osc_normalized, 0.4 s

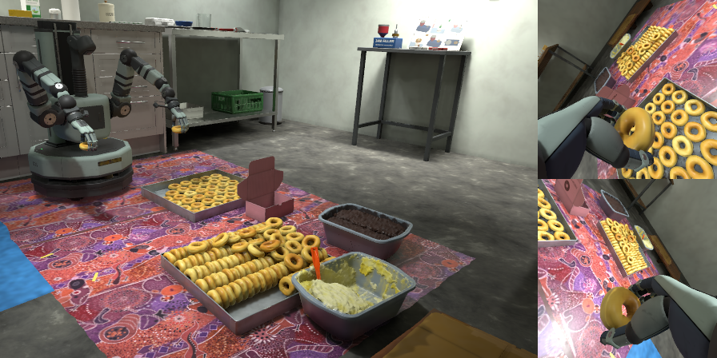R 507 -259 377, 0 0 -100, 100 8 0, 61, tips 13 2 105, 18 76 106, 3 76 105, -10 72 102. L 505 256 377, 0 0 -100, -100 9 0, 60, tips 12 -3 104, 18 -76 105, 3 -76 105, -11 -70 102. Base. Camera 2133 -1228 834, -54 78 -31, 81 58 4

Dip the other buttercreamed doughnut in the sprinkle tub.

[0.000, 0.000, 0.000, 0.000, 0.000, 0.000, -0.42, 0.000, 0.000, 0.000, 0.000, 0.000, 0.000, 0.000, 0.000, 0.000, 0.000, 0.000, 0.000, 0.000, 0.000, 0.000, 0.000, 0.000, 0.000, -0.42, 0.000, 0.000, 0.000, 0.000, 0.000, 0.000, 0.000, 0.000, 0.000, 0.000, 0.000, 0.000, -0.015, 0.107, -0.016]
